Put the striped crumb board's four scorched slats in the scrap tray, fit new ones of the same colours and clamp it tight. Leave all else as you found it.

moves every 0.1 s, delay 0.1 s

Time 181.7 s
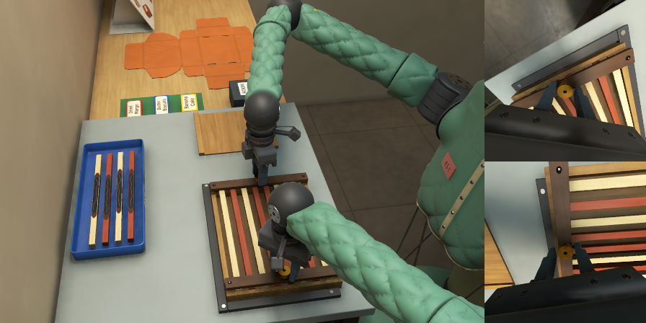C542 R511728488500600500541500409035e534669613 L523728413499600500409499542035e604657317

R500498501500446500480e495512498 L501498500500446500480e497488508
R500499501500461500500 L501498500500460500500
R501498500500483501500 L501498500500483500500
hold
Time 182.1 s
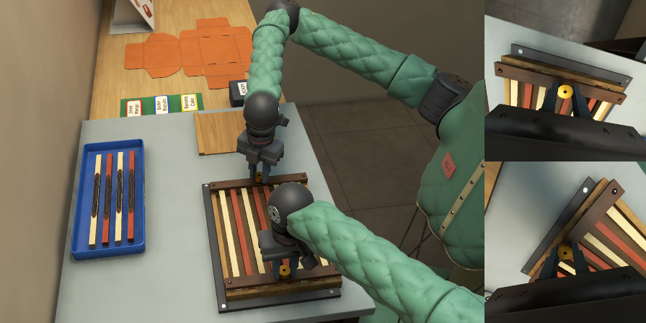C542 R511728488500600500588500452025e533673613 L524728413500600500402500478025e605652319

R501499501500501500500 L500498500500501500500
R501499501500517500500 L500498500500517500500
R501499501500538500500e500495497 L501498501500539500500e493511499
R501499501500550500500 L501498500500550500500
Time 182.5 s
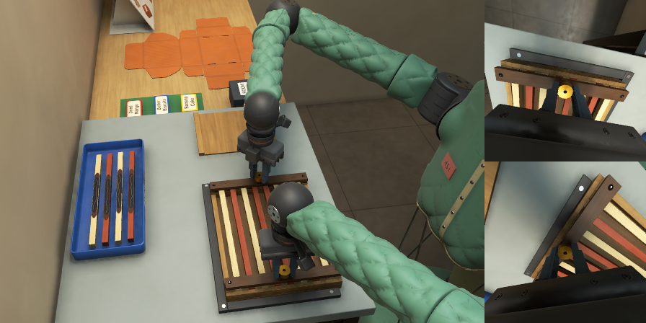C542 R511728488500600500572500431025e533672613 L523728413500600500400500505025e605653318

R501499501500555500500e500492496 L501498500500554500500e493514498
R501499501500555500500 L501498501500554500500
R501499501500554500500e501491496 L501498501500553500500
R501499501500554500500 L501498501500553500500e493513499
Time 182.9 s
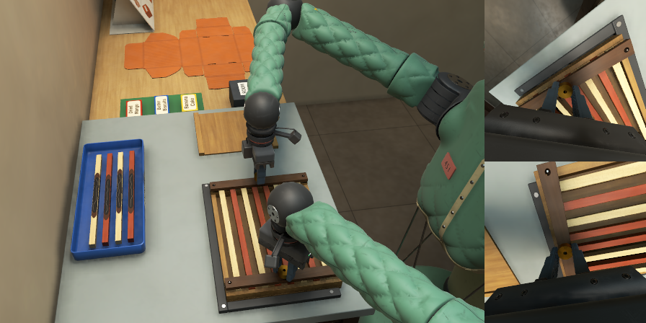C542 R511728488500600500498500400025e535667612 L523728413500600500435500576025e604659317

R501499501500554500500 L501498500500553500500
R501499501500554500500e500492496 L501498500500553501500e494512499
R501499501500554500500 L501498500500554501500
R501499501500553500500e501491495 L501498500500553500500e494511500
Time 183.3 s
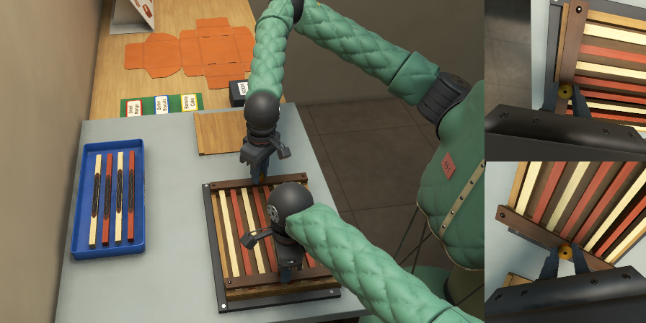C542 R511728488500600500425500434025e536662612 L523728413500600500511500599025e603664315

R501499501500554500500 L501498500500553500500
R501499501500554500500e501489495 L501498500500553501500e494511500
R501499501500553500500 L501498500500552500500
R501499501500554500500e502488495 L501498500500553500500
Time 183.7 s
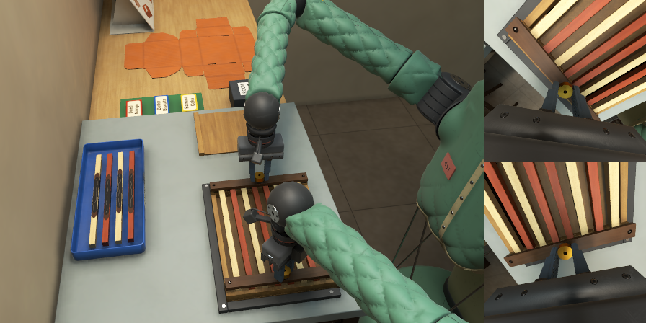C542 R511728488500600500400500510025e538656611 L523728413500600500580500560025e602668315

R501499501500554500500 L501498500500553500500e495511500
R501499501499555500500 L501498500500555500500
R501499501499553500500e502489494 L501498500500553500500e495510500
R501499501500553500500 L500498500500553500500
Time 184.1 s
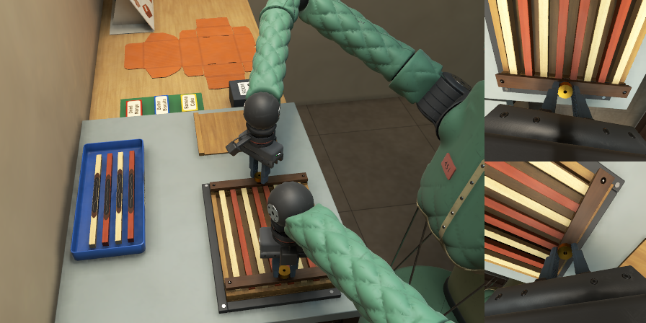C542 R511728488500600500440500580025e540650610 L524728413500600500599500483025e601672314

R501499501500553500500e502487492 L500498500500553500500e495510500
R501499501500553500500 L500498500500553500500
R501499501500554500500e503486491 L500498500500553500500e495509501
R501499501500554500500 L500498500500553500500
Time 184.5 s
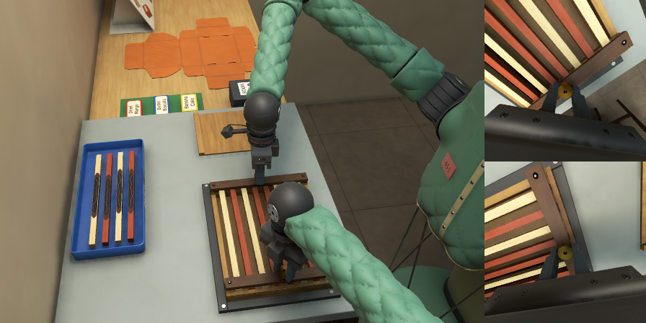C542 R511728488500600500516500599025e543643607 L524728413500600500556500417025e600675313

R501499501500555500500e504483489 L500498500500554500500e495509501
R501499501500554500500 L500498500500554500500
R501499501500554500500e504482488 L500498500500554500500e495509501
R501499501500555500500 L500498500500554500500
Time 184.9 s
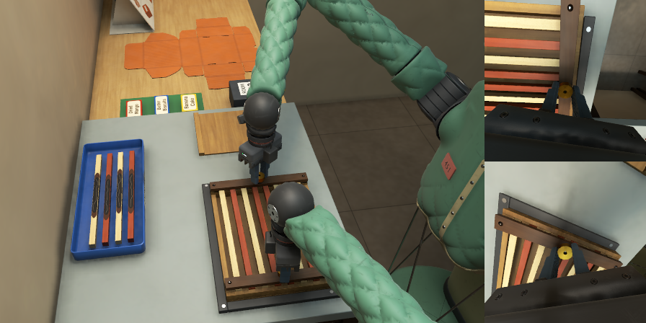C542 R511728488500600500578500563025e545636605 L524728413500600500487500401025e600678313

R501499501500543500500 L500498500500542500500
R501499501500523500500 L500498501500523500500e496503502
hold
hold
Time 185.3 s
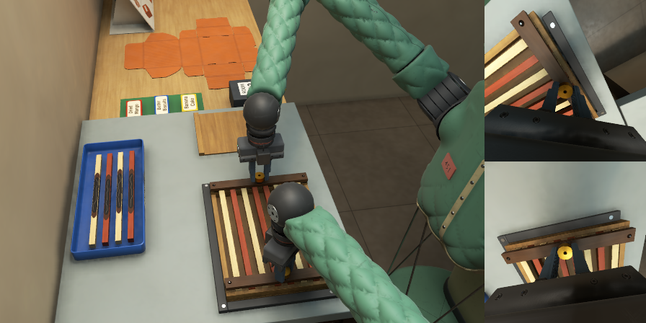C542 R511728488500600500598500517025e548630602 L524729413500600500441500419025e599680313

hold
R501499501500500500510 L500498500500499500510
hold
hold
hold
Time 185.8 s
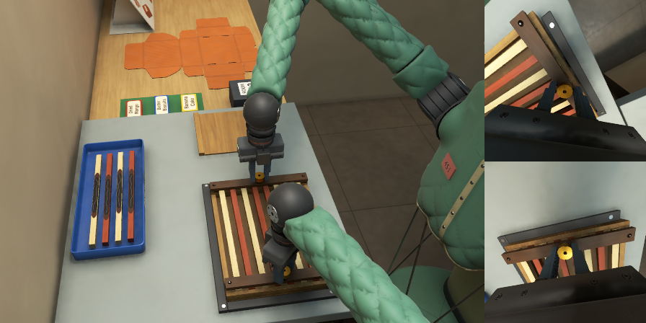C542 R511728488500600500598500517035e548630602 L523728413500600500442500419035e599680313

R501499501499490500500e495505498 L501499502500490500500
R501498500499469500500 L501499502500469500500
R501498501500453500500 L501498501500453500500
R500499501500448501500 L501498501500448500500e498494503
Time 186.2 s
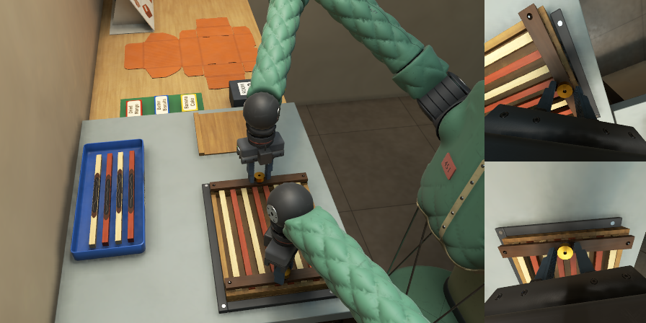C542 R511728488500600500588500547035e546634604 L523728413500600500470500405035e600679313

R500500501500446501500e488522504 L501498501500447500500
R501499501500445500500 L501498501500446500500
R502498501500446500500e489522504 L501499501500446500500e497495503
R501499501500446500500 L501499501500445500500
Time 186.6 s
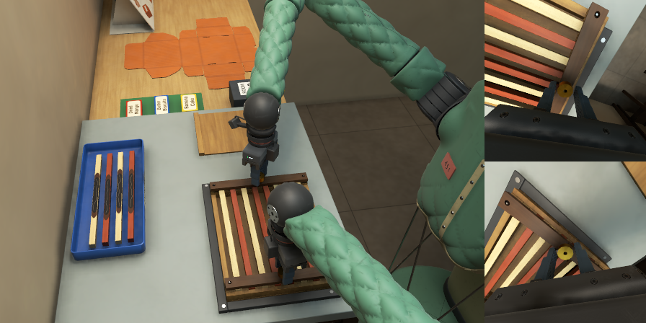C542 R511728488500600500535500594035e543641607 L523728413500600500540500408035e600676313

R501499500500444500500e490520502 L501498501500444500500e498493503
R501499501500444500500 L501499500500444500500
R501499501500446500500e492518502 L501498500500445500500e498493503
R501499501500444500500 L501499501500444500500
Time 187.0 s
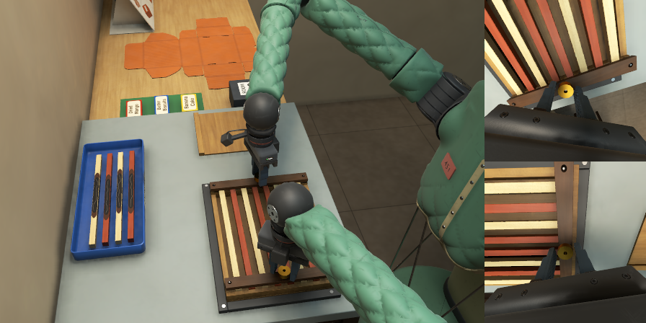C542 R511728489500600500445500584035e540650610 L523728413500600500598500478035e601672314

R501498500499444500500e492518500 L501498501500444500500e497492504
R501499500499445500500 L501498500500445500500
R500499500500445501500e493515500 L501498500500445500500
R501499501500444500500 L501499501500444500500e498491504
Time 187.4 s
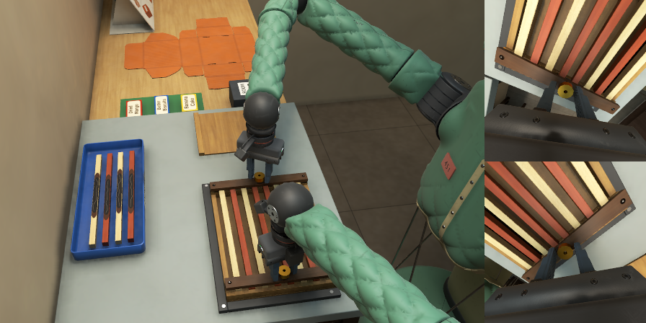C542 R511728488500600500403500525035e538656611 L523728413500600500587500550035e602669314

R501498501500446500500 L501498501500446500500
R501499501500444500500 L501498501500444500500
R501499500500445500500e493515498 L501499501500445500500e497492505
R501499500500444500500 L501499500500444500500
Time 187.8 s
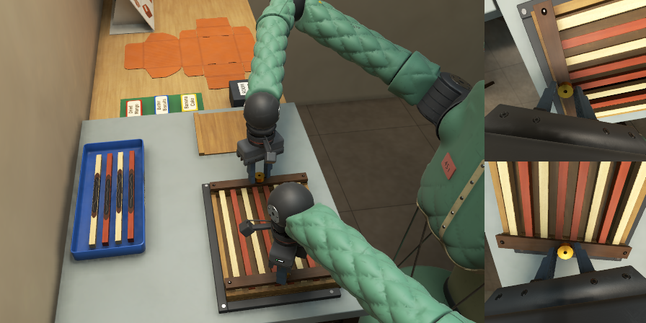C542 R511729489500600500424500435035e536663612 L523728413500600500509500600035e603663316

R501498501500446500500e494513498 L501498500500446500500e498491505
R501500501500446500500 L501499501500446500500
R501499500500444501500e494513498 L501498501500444500500e498489506
R501499500500445500500 L501498500500445500500
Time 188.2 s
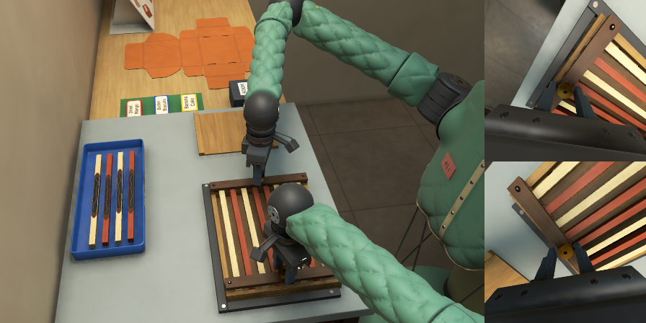C542 R511729489500600500497500400035e534668613 L523728413500600500432499574035e604658317

R501498500500444500500e495512498 L501498501500444500500
R501499501500444500500 L501499501500444499500e496489507
R501499501500452500480 L501498500500452500480
R501499501500473500500 L501498500500473500500
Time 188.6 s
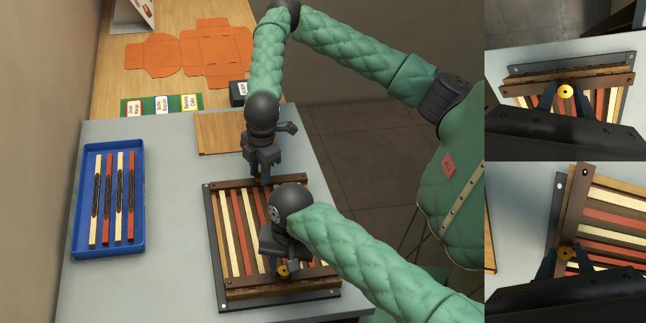C542 R511728489500600500573500431035e533672613 L523728413500600500400500499035e605653318

hold
hold
hold
hold
R501498500500507500500 L500498500500507500500
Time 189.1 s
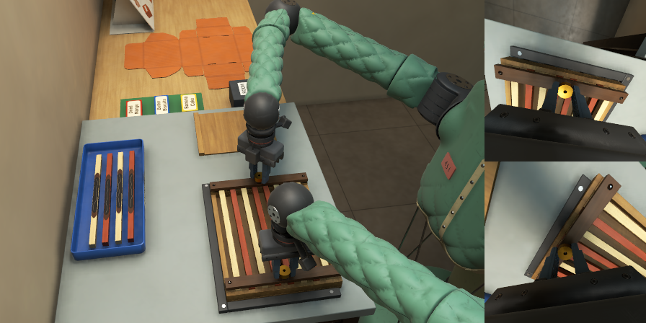C542 R511729489500600500582500443025e533673613 L524728413500600500401500484025e605653319

R501498500500528500500e499496497 L500498501500528500500e494507501
R500498500500547500500 L501498501500547500500
R500498500500555500500e500492497 L501498501500555500500e492514499
R500498500500556500500 L501498501500556500500
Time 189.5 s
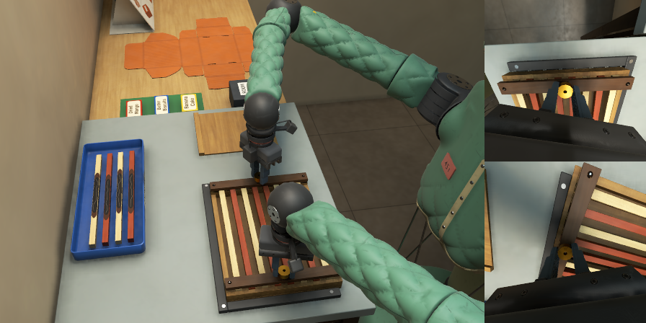C542 R511729489500600500545500410025e534670613 L523728413500600500405500533025e604657318

R500498501500555500500e501491496 L501498501500555501500e493514498
R500498501500556500500 L501498501500556501500
R500498501500556500500e501490495 L501498500500556501500e493513499
R500498501500556500500 L501498500500556501500
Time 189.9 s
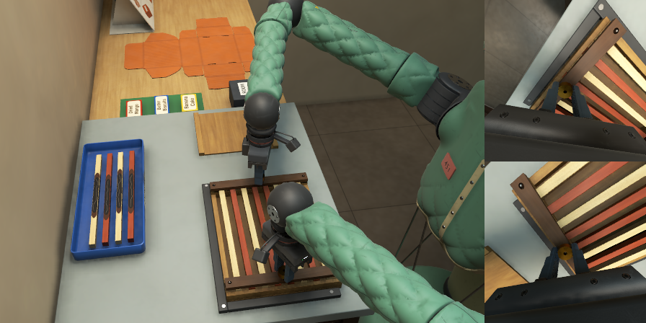C542 R511729488500600500473500404025e535666613 L523728413500600500452500587025e603661316

R500498501500556500500e501489495 L501498500500556501500e495512499
R500498501500556500500 L501498500500555500500
R501498501500555500500e501489495 L501498500500554500500e495513499
R501498501500555500500 L501498500500555500500
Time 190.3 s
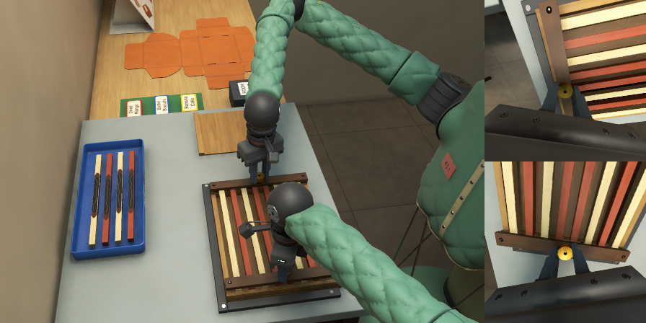C542 R511729488500600500406500467025e537659611 L523729413500600500544500590025e602666315

R501498501500555500500e501489494 L501498500500555500500e495511500
R501498501500555499500 L501498500500555500500
R501498501500554499500e502488494 L500498500500555500500e494511499
R501498501500554500500 L500498500500554500500
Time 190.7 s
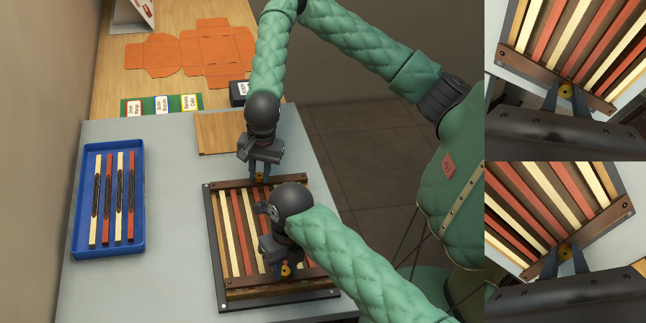C542 R511729488500600500413500549025e539653610 L523729413500600500597500526025e601671314

R501498501500555500500e502487493 L501498500500554500500e495510500
R501498501500556500500 L501498500500555500500
R501498501500555500500e503486492 L500498500500555500500e495510500
R501498501500554500500 L500498500500555500500
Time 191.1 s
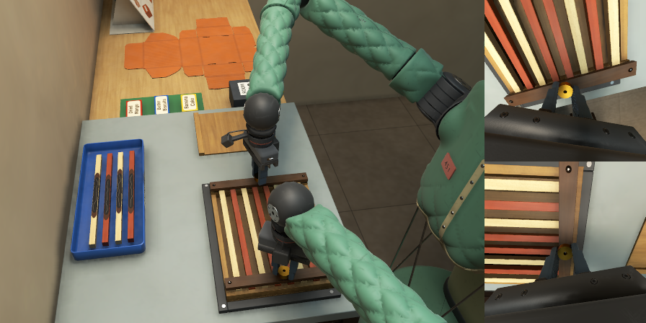C542 R511729488500600500469500595025e540648609 L524729413500600500589500455025e601674314

R501498501499556500500e504484491 L500498500500556500500e495509501
R501498501499555500500 L500498500500555500500
R501498501500555500500e504483489 L500498500500555500500e495509501
R501498500500556500500 L500498500500555500500
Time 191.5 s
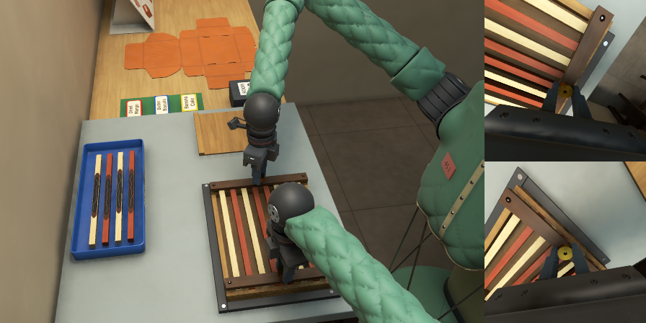C542 R511729488500600500549500587025e544640606 L524729413500600500526500403025e600677313

R501498500500556500500e505482487 L500498500500556500500e495509501
R501498500500549500500 L500498501500549500500
R501498500500527500500 L500498501500527500500
R501498500500508500500 L500498501500508500500
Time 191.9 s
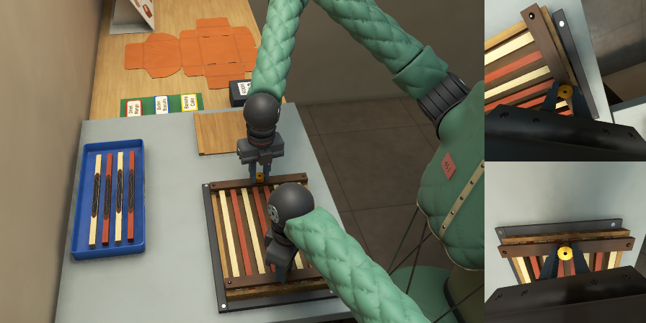C542 R511729489500600500597500524025e547631602 L524729413500600500448500414025e599680313

hold
hold
L501499501500500500500
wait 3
R501498500500499500510 L501499501500500500510
hold
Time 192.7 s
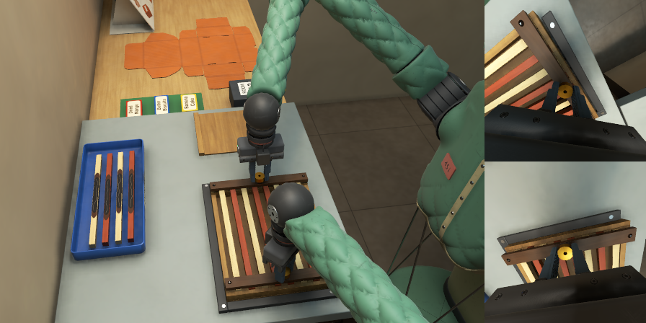C542 R511729489500600500599500516025e548630602 L524729413500600500442500419025e599681313

hold
hold
R501499501500496500500 L501498501500496500500
R501499501499479500500 L500498501500478500500
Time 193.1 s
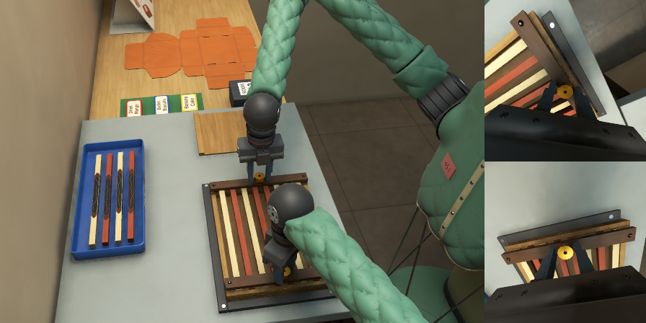C542 R511729488500600500599500517035e548630602 L524729413500600500442500419035e599681313

R501499501499460500500 L500498501500459500500e497496503
R500499501500450500500 L500498501500450500500
R500499501500448500500e488521503 L501498501500449500500
R501499501500445501500 L501498500500446500500
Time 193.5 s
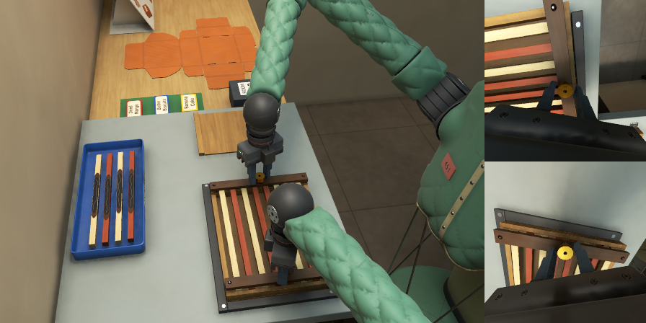C542 R511729488500600500578500563035e545637605 L523729413500600500489500401035e600679313

R501498501500445501500 L501498500500445500500e498493503
R501499501500446500500 L501499501500445500500
R501499500500445500500e490520502 L501498501500444500500e497493503
R501499501500445500500 L501499501500445500500
